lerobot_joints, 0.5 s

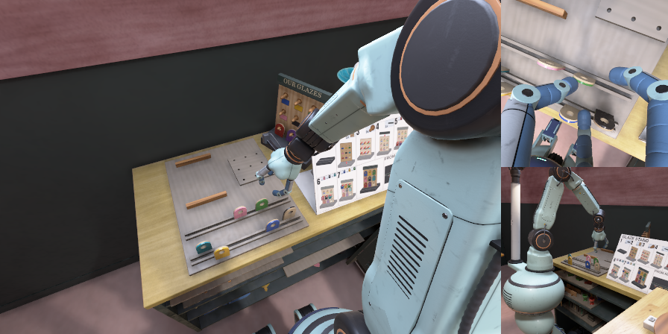R joints 16 9 127 45 34 46, 408 -29 157, 27 29 -92, -12 -93 -34, 48, tips 0 -17 147, 34 19 147, -34 19 147. Torso joints 270. Base. Camera 45 180 697, 61 -25 -75, -38 -92 0
{"j1.pos": 16.5, "j2.pos": 9.0, "j3.pos": 126.6, "j4.pos": 45.5, "j5.pos": 33.8, "j6.pos": 45.9, "grip.pos": 34, "thumb_x.pos": 0.0, "thumb_y.pos": -17.1, "thumb_z.pos": 146.7, "index_x.pos": 34.3, "index_y.pos": 19.4, "index_z.pos": 147.2, "middle_x.pos": -34.2, "middle_y.pos": 19.4, "middle_z.pos": 147.1, "t1.pos": 270.2, "forward.pos": 0.0, "left.pos": 0.0, "turn_left.pos": 0.0}

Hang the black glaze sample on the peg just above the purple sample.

{"j1.pos": 11.4, "j2.pos": 6.8, "j3.pos": 126.5, "j4.pos": 17.9, "j5.pos": 34.5, "j6.pos": 98.8, "grip.pos": 34, "thumb_x.pos": 0.0, "thumb_y.pos": -17.1, "thumb_z.pos": 146.7, "index_x.pos": 33.7, "index_y.pos": 19.6, "index_z.pos": 147.4, "middle_x.pos": -34.1, "middle_y.pos": 19.4, "middle_z.pos": 147.8, "t1.pos": 270.2, "forward.pos": 0.0, "left.pos": -0.2, "turn_left.pos": 0.0}
